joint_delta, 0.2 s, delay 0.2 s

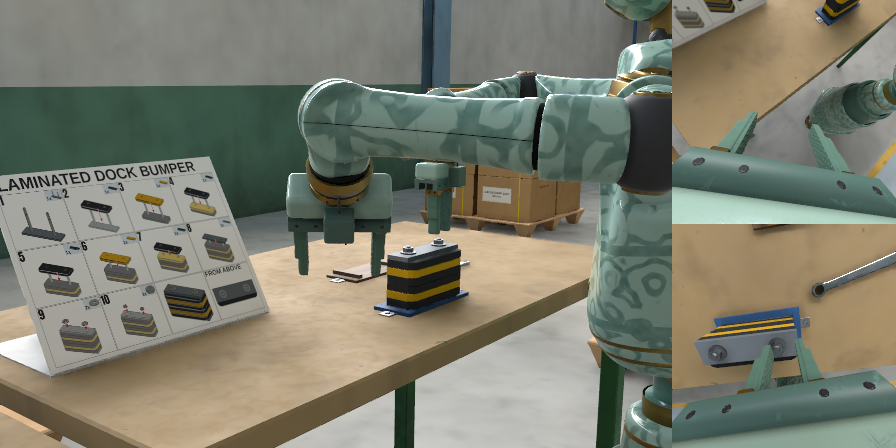R joints 101 31 -98 108 -120 101 56, 443 -104 134, 0 0 -100, -18 -98 0, 31. L joints 109 100 -98 96 -89 98 -101, 373 495 192, 24 -52 -82, -91 -41 -1, 72. Torso joints 328. Base. Camera -14 1343 403, 41 -89 -17, -91 -42 0

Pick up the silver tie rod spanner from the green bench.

R477596495508450527703500 L500500500501500500500500 B500500500
